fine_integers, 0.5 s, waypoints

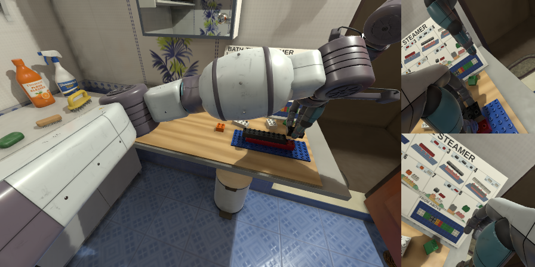R 852 -299 162, 0 0 -100, 99 -13 0, 58, tips 21 19 154, 34 97 154, 9 97 154. L 727 -203 91, 6 1 -100, -99 11 -6, 25, tips 22 -34 153, 34 -79 154, 9 -80 154. Base. Head 11 38. Camera 263 16 390, 77 16 -61, 20 -98 0
85247,-29904,16216,23618,20712,-94,5798,2148,1876,15359,3376,9730,15440,862,9697,15431,72655,-20271,9084,-20597,23039,-528,2518,2159,-3423,15259,3390,-7950,15442,875,-8011,15409,0,0,0,1977,6602

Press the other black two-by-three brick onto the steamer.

85266,-29790,16173,23613,20706,-89,5836,2161,1876,15365,3374,9742,15440,860,9716,15436,72277,-20964,8584,-20681,23028,-534,1061,2658,-6723,14059,3090,-6150,14842,784,-6419,14771,1,9,0,1979,6602
